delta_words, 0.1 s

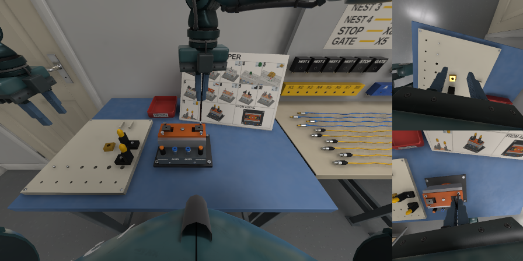R 14 183 343, -1 100 -2, 99 1 13, 4. L -420 229 311, 0 100 1, 0 -1 100, 46. Base. Head 0 43. Camera 1245, 0 68 73, 100 0 0

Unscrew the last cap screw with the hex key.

R right 3 up 1 cw 27 close 4 L right 0 tipaway 0 B500500500
